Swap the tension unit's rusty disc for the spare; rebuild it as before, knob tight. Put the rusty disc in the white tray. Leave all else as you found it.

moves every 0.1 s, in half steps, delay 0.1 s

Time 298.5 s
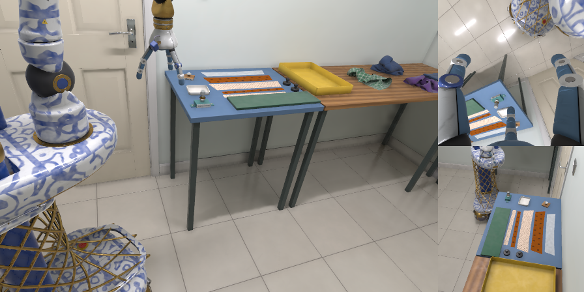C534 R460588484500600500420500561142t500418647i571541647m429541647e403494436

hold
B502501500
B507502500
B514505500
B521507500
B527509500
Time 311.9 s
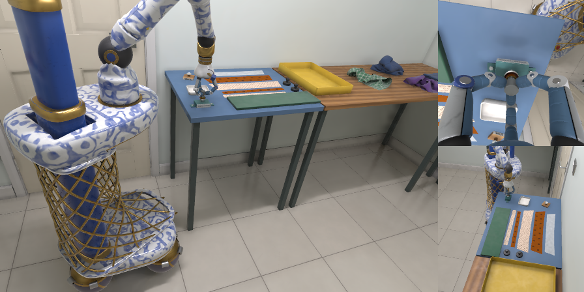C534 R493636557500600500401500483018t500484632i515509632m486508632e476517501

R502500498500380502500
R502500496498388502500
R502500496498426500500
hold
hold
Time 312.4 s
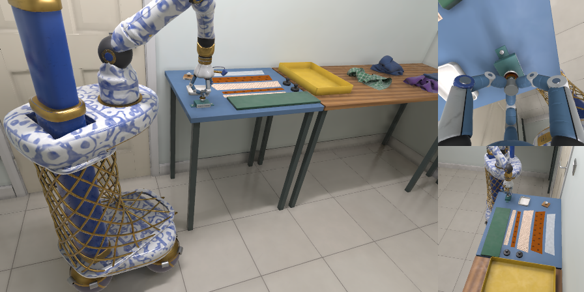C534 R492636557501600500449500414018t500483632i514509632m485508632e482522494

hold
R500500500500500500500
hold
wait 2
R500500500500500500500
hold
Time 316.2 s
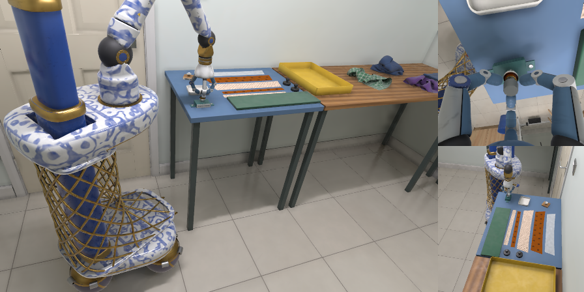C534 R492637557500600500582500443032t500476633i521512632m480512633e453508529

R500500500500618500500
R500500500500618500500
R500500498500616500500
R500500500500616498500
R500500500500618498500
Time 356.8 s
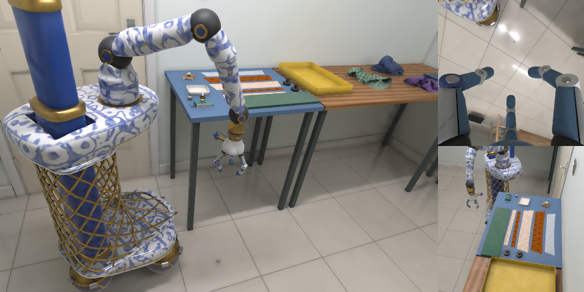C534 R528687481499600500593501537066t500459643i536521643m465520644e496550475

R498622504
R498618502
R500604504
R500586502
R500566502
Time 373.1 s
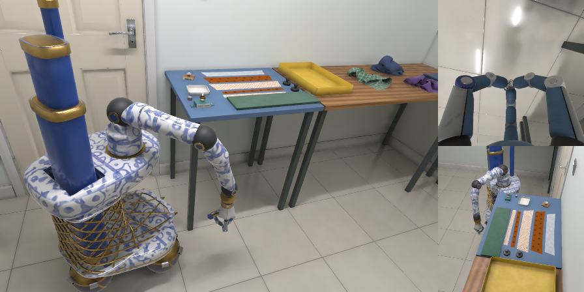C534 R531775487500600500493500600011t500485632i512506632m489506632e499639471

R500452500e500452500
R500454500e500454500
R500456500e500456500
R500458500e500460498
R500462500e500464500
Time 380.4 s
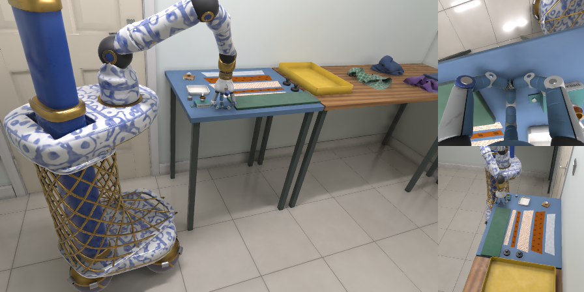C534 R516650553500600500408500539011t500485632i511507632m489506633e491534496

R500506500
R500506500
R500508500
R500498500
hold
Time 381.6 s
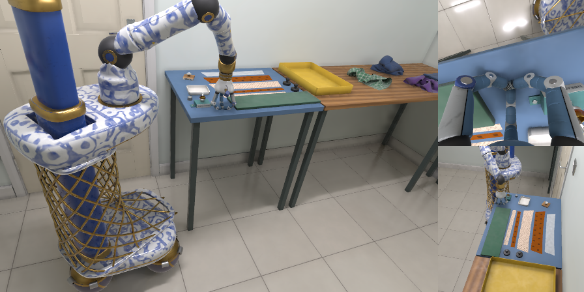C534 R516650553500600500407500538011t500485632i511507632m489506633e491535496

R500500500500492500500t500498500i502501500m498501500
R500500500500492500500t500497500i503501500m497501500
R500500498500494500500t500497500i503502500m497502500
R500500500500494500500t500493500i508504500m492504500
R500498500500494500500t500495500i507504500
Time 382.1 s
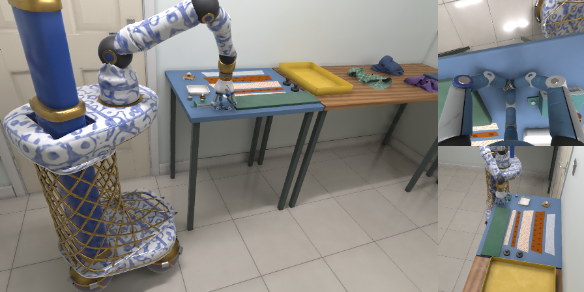C534 R516650553500600500405500532018t500481632i514508632m486508633e491535495

R500494500m495503500
R500488500
R500478500
R500470500t500500501
R500456500
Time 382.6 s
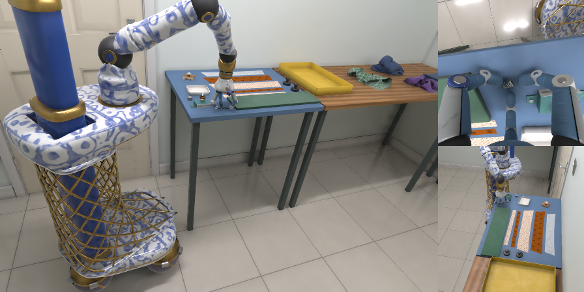C534 R516647553500600500404500529031t500476632i520512633m480511633e490533494

R498442500500496500500
R486430503500478500500
R472430505500458500500
R459446508500436500500e481480474
R451468509500420502500
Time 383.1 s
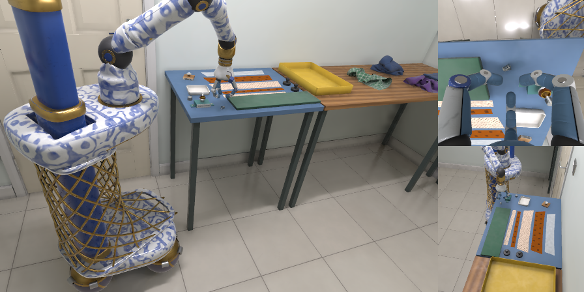C534 R513631554501600500400501509031t500476633i520512633m480511633e484524490

R447486510500412502500
R445496512500412502500
R447502510498416500500
R453504509498424500500
R461508508500436502500e513516493
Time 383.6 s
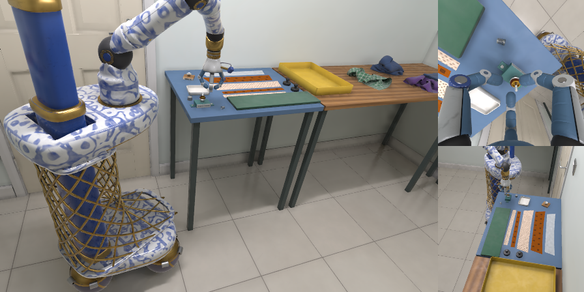C534 R499629556500600500422500438031t500476633i520512633m480512633e484525487

R469510507500448502500e515518492
R480512504500466502500
R486512501500480500500
R494508501500490500500
hold
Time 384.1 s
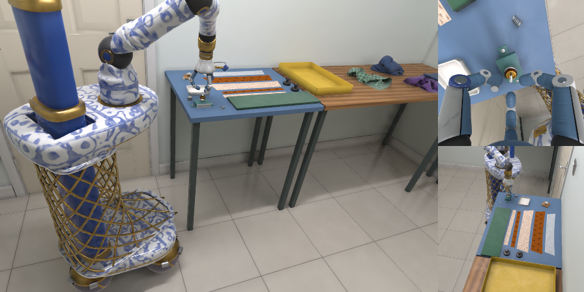C534 R492631557500600500448500415031t500476633i520512633m480512633e486528486

R500500500
hold
R500502500
R500512500
R500522500
R500528500
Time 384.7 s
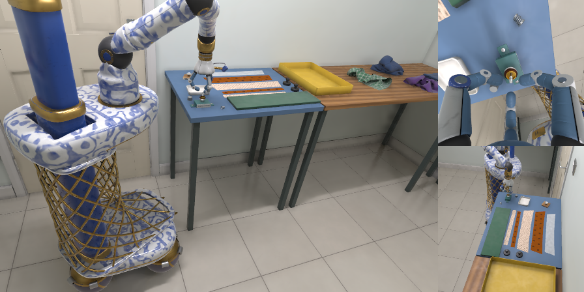C534 R492633557500600500449500414031t500476633i520512633m480512633e487529487

R500528500
R500524500
R500518500
R500514500
R500510500
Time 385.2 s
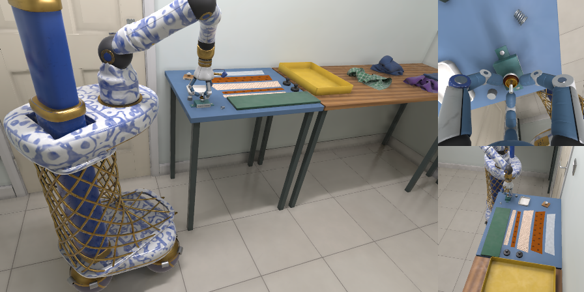C534 R493639557500600500449500414031t500476633i520512633m480512633e489532489

hold
hold
hold
Rt500505500i496497500m505498500
hold
Rt500505500i496497500m505497500
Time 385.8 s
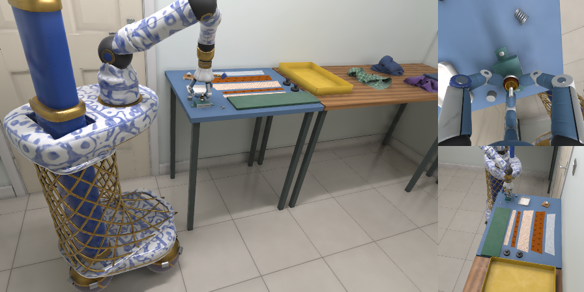C534 R492640557500600500449500414025t500480633i518510633m483510633e489532489

Rt500504500i496498500m504497500
Rt500499499i499500499m501499499
Rt500501498i496498498m504498497
Rt500504496i493496495m507496494
Rt500506496i492495494m509495494
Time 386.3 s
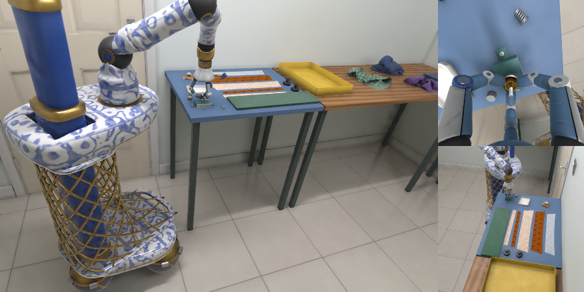C534 R492640557500600500449500414022t500481632i516509633m484509633e489532489

hold
Rt500505497i492495495
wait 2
R500500500500504500500t500503498i496498497m504498497
R500500500500506500500t500500499i499500500m501500500
R500500500500502500500t500499500i501501500m499501500
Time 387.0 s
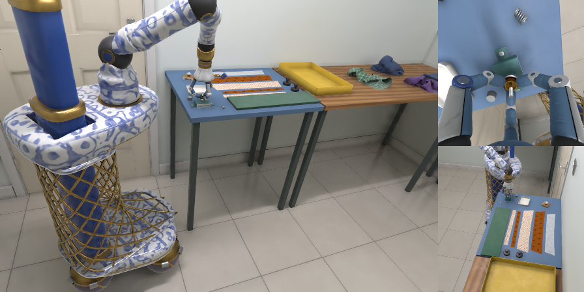C534 R492640557500600500447500415022t500481632i516509632m484509633e489532489

R500500500500496500500t500498500i502501500m498501500
Rt500497500
R500498500t500498500i502501500m497501500
Rm498501500
hold
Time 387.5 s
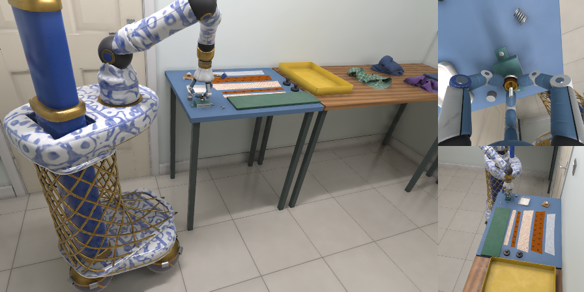C534 R492640557500600500448500414027t500478632i518510633m482510633e489532489

hold
Rt500503501i498499500m503499500
Rt500505501i496498500m505498500
Rt500505500i496498500
Rt500504500i496498500m505497500
Rt500500499i498499499m502499499
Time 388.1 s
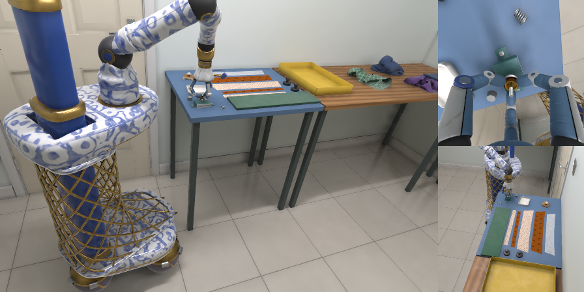C534 R492640557500600500448500414022t500482633i517509633m484510634e489532489

Rt500503497i495497496m505497496
Rt500505496i492496494m508495494
Rt500506496i491495494m509495494
hold
hold
R502500500500502500500t500501500i498499499m503498498
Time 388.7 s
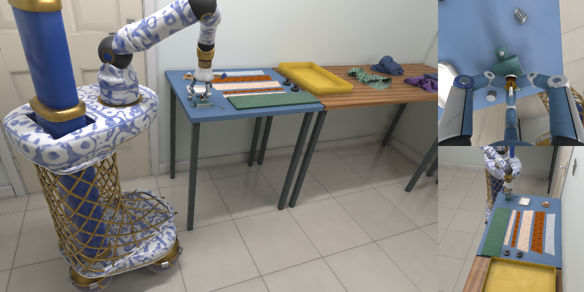C534 R492640557500600500448500414016t500484631i513507631m486508632e489532489

R500500500500504500500t500498502i503502502m498501502
R500500500500502500500t500497501i504502502m497501501
R500502500500498500500t500496501i505503502m496502501
R500500500500496500500t500496501m496502501
Rm497502500
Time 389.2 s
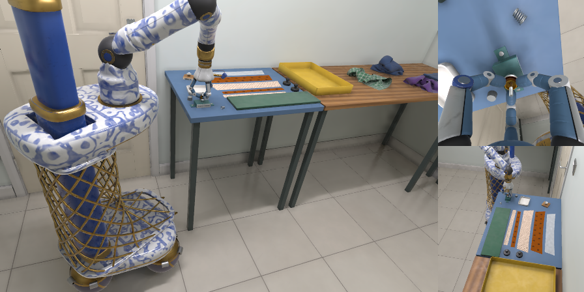C534 R493640557500600500448500415023t500480632i517510633m484509633e489532489

Rt500499500m497501500
Rm499501500
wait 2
Rt500503500i497499500m503498500
Rt500505500i495498500m504497500
Rt500505500i495497500m505497500
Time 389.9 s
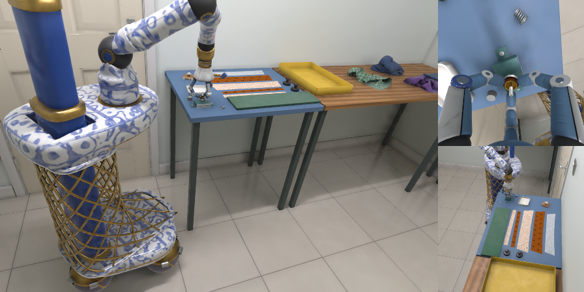C534 R492640557500600500448500414022t500481633i517510633m483510633e489532489

Rt500504500i495497500m505497500
Rt500504500i495497500m505497500
Rt500502498i496497496m504497496
Rt500505496i491495493m509495493
Rt500507494i488493490m512493490
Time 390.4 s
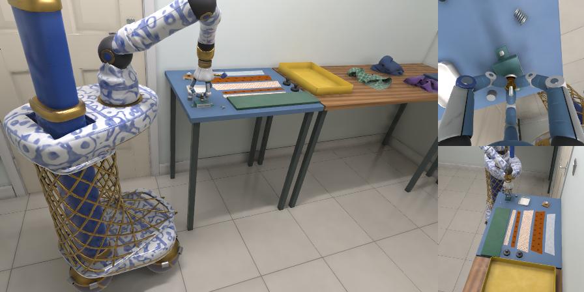C534 R492640557500600500448500414015t500484632i513507632m486508632e489532489

Rt500506495i491495493m510494493
Rt500507495i490494493
Ri489494492m511493492
R500500500t500508495
hold
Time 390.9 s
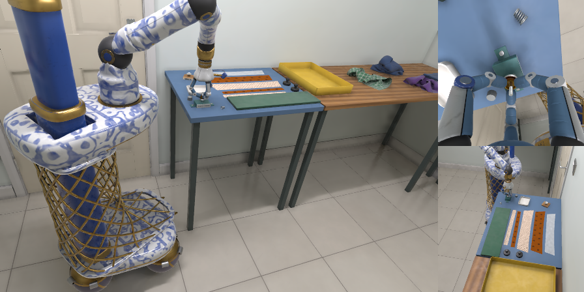C534 R492640557500600500448500414015t500484632i513507632m486508632e489532489

hold
hold
hold
hold
hold
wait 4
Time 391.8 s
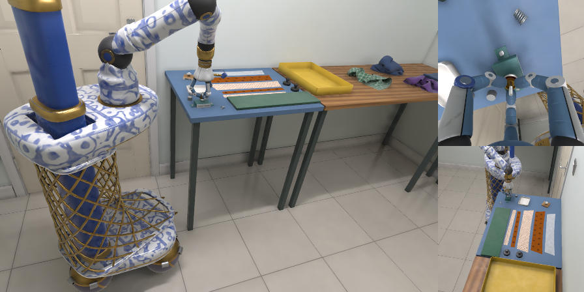C534 R492640557500600500448500414015t500484632i513508632m486508632e489531489

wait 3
R500500500
R500498500i490493493m511492492
R500496500
R500494500
R500492500
R500490500
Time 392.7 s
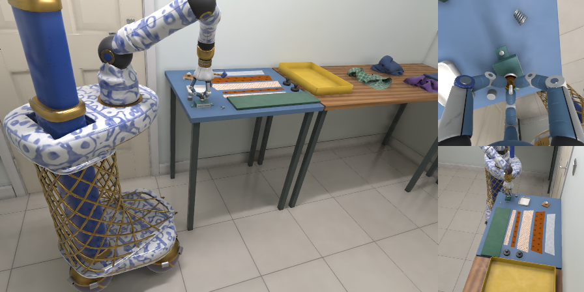C534 R492639557500600500448500414015t500484632i513507632m486507632e488531489

R500490500
R500490500
hold
R500496500
hold
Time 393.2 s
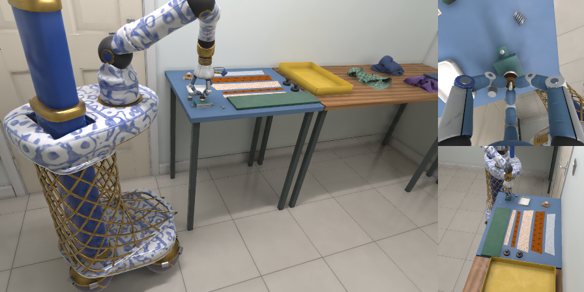C534 R492637557500600500448500414015t500484632i513507632m486507632e488530488

hold
R500494500
R500488500
R500484500
R500480502
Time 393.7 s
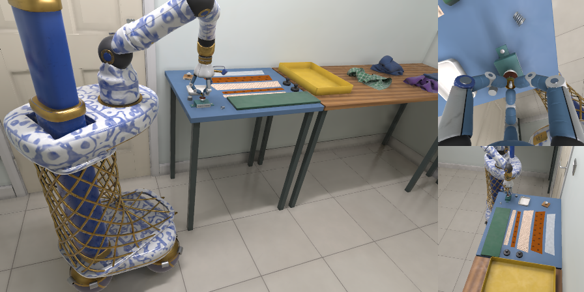C534 R492635557500600500448500414015t500484632i513507632m486507632e487529488

R502474504
R507474509
R518480522500498500500
R530488535e516520518
R541494546500496500500
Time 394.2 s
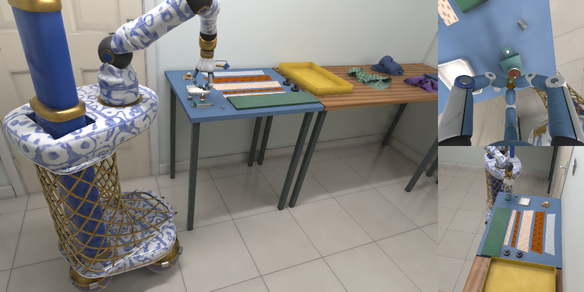C534 R496629561500600500449500414015t500484632i513507632m486507632e487529489

R550500555500494500500
R552518559500494500500
R548536557500496500500
R536556540
R520564522502498498500
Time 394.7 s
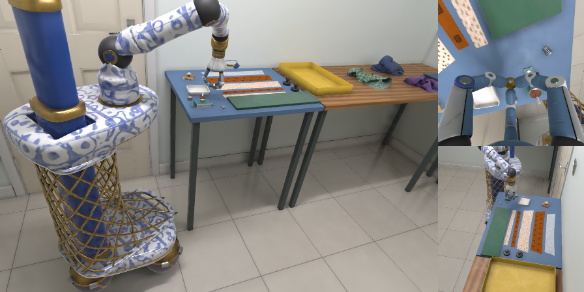C534 R508636575499600499453499412015t500484632i513507632m486507632e494540501

R507558509
R502546502
R500532500e508520503
R500524498e506516501
Re502506502
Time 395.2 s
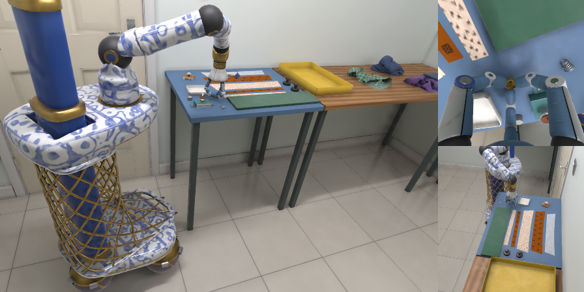C534 R509647576499600500453500412015t500484632i513507632m486507632e496547504

hold
hold
R500502500t500508494i490492492m510493492
R500506500
R500508500
R500508500
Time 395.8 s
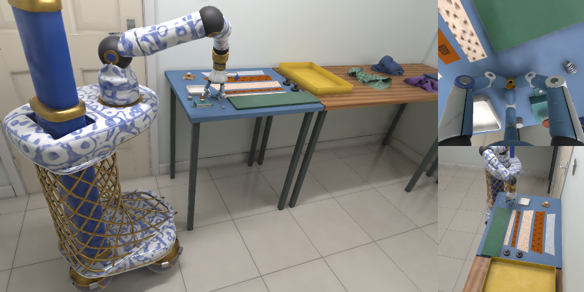C534 R509648576500600500453500412015t500484632i513507632m486507632e497547504

R500508500
R500508500
R500500500
hold
hold
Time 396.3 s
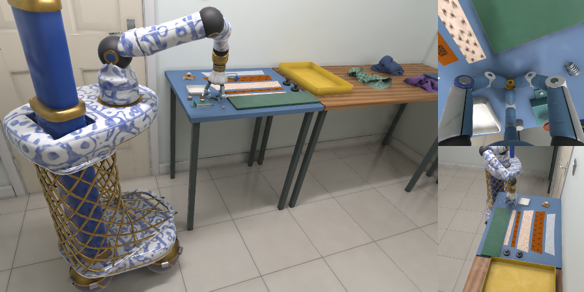C534 R509649576500600501453500412015t500483632i513507632m486507632e497548505

hold
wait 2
R500500500500502500500t500505497i494496496m506496496
R500500500500506500500t500501499i499499499m501499499
R498500500500508500500t500499500i501500500m499500500
R498500500500508500500t500498500i502501500m498501500
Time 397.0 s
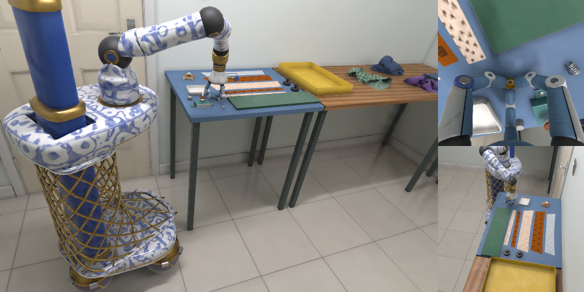C534 R509649576500600501451500413015t500483632i513507632m486507632e497547505

R500500500500506500500t500497500
R502498500500506500500t500495500i506504500m495503500
R500490500t500492500i508506500m492506500
R500482500498502498500
R500470500t500496501
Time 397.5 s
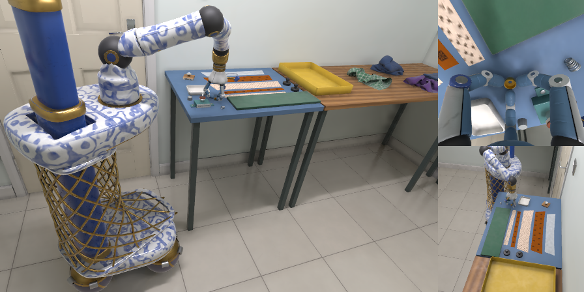C534 R509648576500600500447500415030t500476632i520511632m480511632e496546505

R500458500500500500500
R493442495
R488428485
R468428465e475448456
R452442445500498500500e472446441
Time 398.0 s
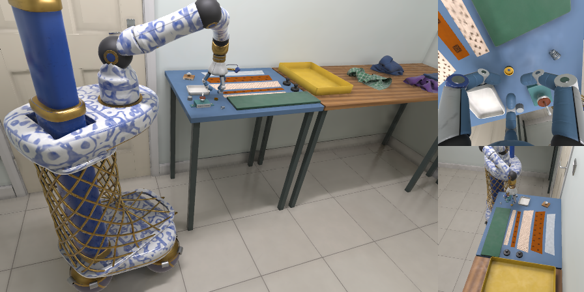C534 R507634574500600500447500415037t500473633i522513632m477513632e491536499

R440470430
R438498428498498502500
R452526445498498502500
R468542465
R484546484
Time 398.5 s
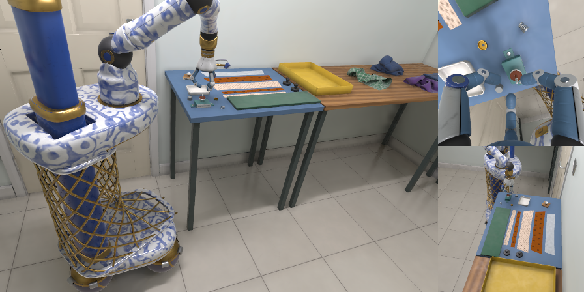C534 R494632558501600500448501415037t500474633i523513632m477513632e486527488

R495540494
R500530500
R500522500
R500516500
R500510500
